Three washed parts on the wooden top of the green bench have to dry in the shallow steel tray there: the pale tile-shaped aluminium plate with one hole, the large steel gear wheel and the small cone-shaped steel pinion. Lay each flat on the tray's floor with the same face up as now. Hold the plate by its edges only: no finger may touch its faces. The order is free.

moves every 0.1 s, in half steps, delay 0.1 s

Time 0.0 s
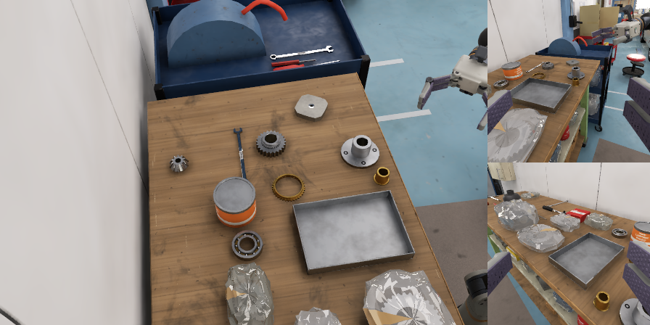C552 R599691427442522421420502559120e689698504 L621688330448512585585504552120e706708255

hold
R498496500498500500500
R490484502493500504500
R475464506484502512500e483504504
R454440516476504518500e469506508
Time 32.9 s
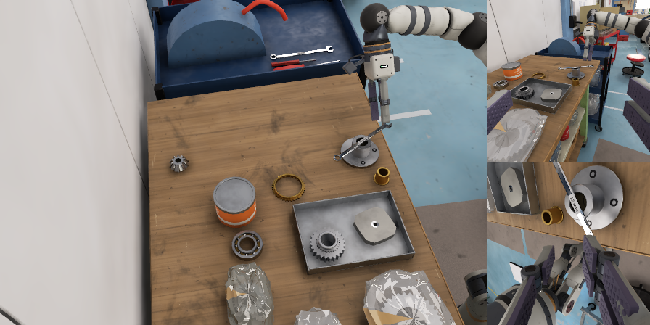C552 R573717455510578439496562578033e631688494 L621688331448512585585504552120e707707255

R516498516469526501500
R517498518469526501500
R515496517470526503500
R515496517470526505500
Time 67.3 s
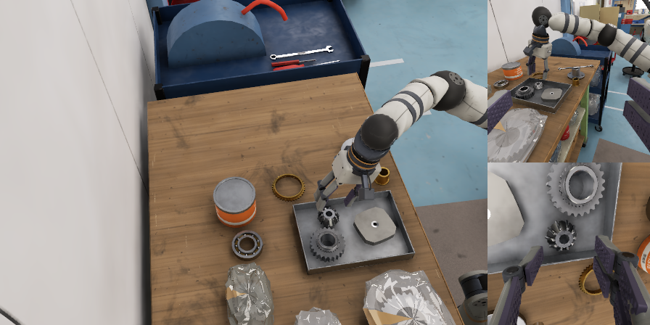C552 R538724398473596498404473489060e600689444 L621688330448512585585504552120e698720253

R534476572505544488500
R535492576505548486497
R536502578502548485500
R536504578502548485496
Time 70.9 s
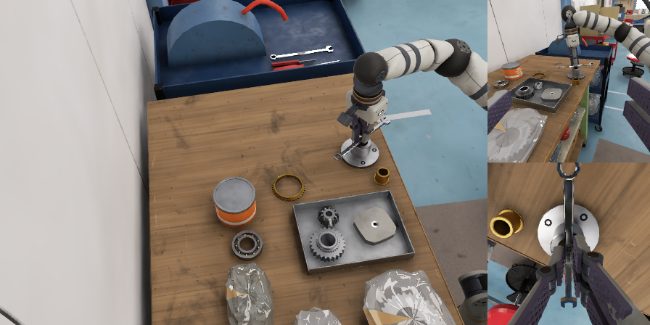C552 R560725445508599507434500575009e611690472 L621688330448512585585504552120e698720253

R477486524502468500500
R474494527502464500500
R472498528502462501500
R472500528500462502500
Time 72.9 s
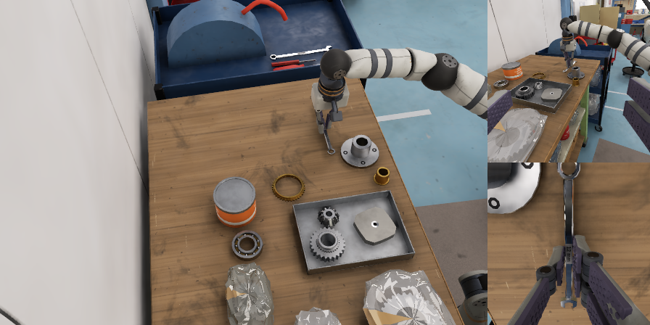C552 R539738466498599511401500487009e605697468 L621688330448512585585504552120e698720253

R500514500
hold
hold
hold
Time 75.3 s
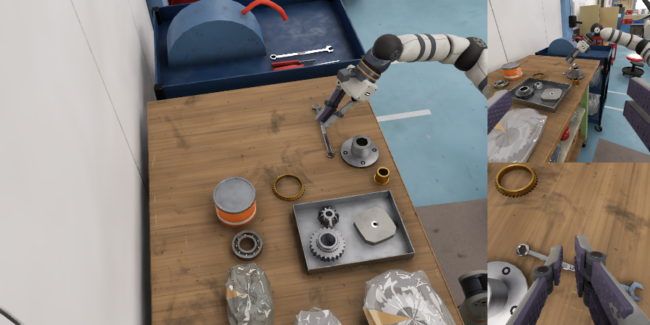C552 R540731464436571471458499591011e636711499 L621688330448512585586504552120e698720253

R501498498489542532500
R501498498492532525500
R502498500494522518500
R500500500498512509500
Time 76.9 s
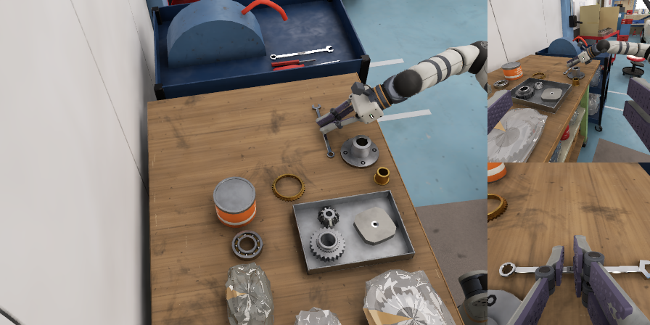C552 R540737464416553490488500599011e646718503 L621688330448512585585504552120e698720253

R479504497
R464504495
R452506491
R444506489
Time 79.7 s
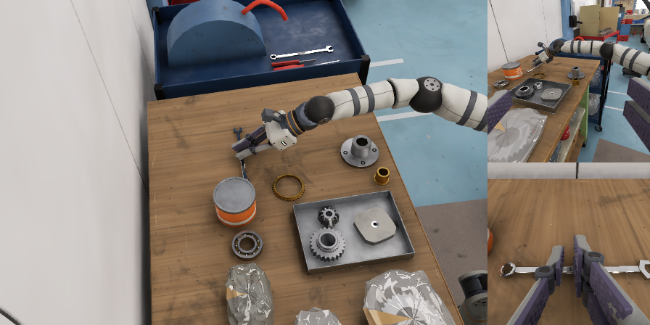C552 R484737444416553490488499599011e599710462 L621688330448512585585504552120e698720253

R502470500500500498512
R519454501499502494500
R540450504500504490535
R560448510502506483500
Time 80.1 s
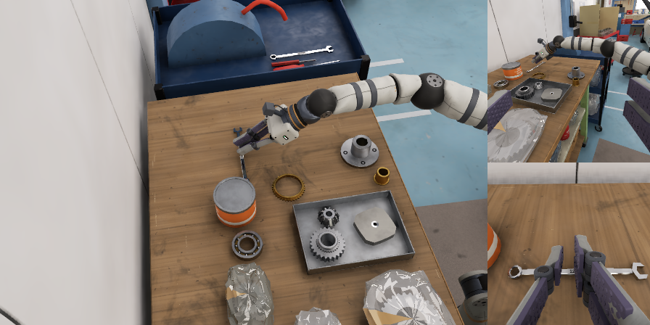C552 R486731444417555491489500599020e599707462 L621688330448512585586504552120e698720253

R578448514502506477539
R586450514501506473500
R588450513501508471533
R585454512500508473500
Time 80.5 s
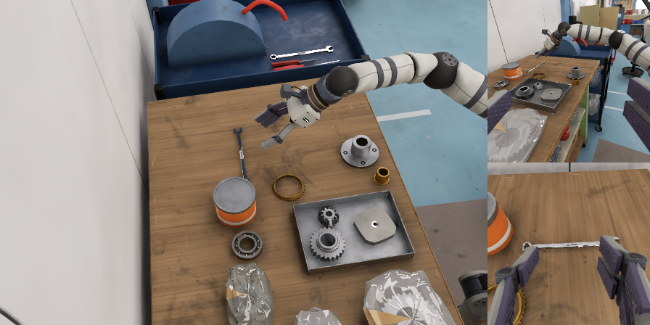C552 R502720446426567495494500600073e606698470 L621688330448512585586504552120e698720253

R579456511500506475520
R562466509501504479500
R545476505500504484500
R523488502500502490500
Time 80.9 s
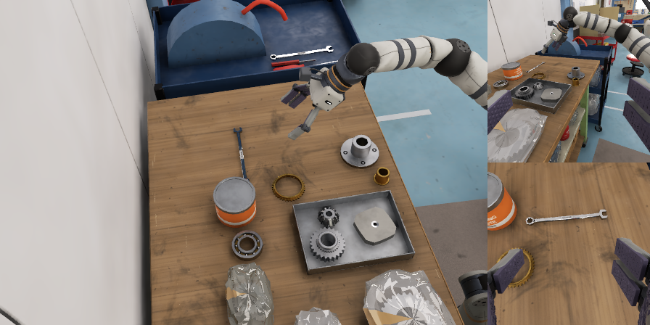C552 R516712448436577498498500600100e612691474 L621688330448512585586504552120e698720253

hold
R502500500
hold
hold
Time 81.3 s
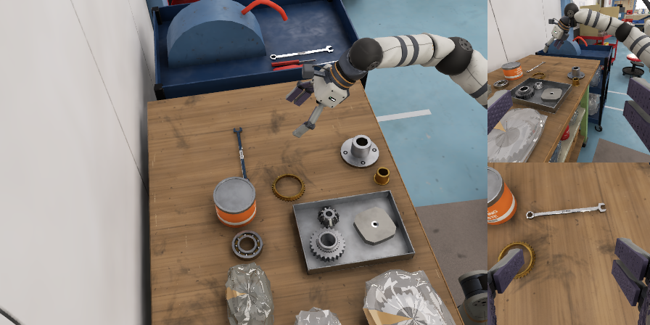C552 R518711449438579498499501600100e612690474 L621688330448512585585504552120e698720253

hold
hold
hold
hold
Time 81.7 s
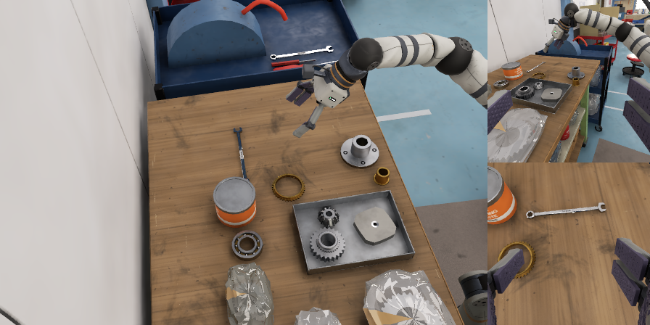C552 R518711449438579499499501600100e612690474 L621688330448512585585504552120e698720253

hold
hold
hold
hold
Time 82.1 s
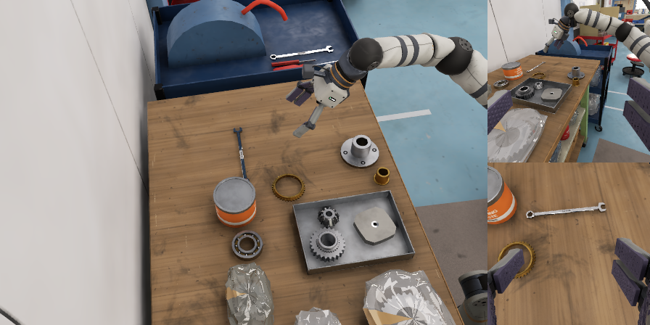C552 R518711449438579499499501600100e612690474 L621688330448512585585504552120e698720253

hold
hold
hold
hold
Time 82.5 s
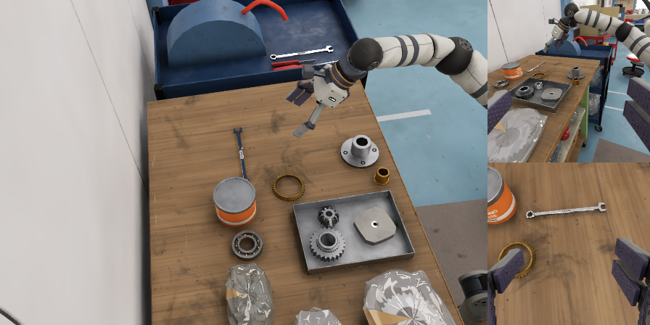C552 R518711449438579499499501600100e612690474 L621688330448512585585504552120e698720253

done
